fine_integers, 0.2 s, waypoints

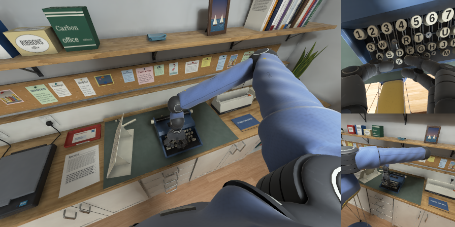R 521 -210 72, 0 0 -100, -25 -97 0, 19, tips 0 -22 158, 15 22 160, -15 18 159. Base. Head -20 45. Camera 133 -34 819, 66 -24 -71, -34 -94 0
52131,-21016,7193,-31143,3991,15,1916,0,-2159,15821,1517,2238,15957,-1517,1776,15860,0,0,0,-3482,7846

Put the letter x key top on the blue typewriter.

51950,-19911,7829,-30318,3891,-106,2080,0,-2181,15882,1517,2327,16017,-1517,1790,15853,0,-2,1,-3467,7843
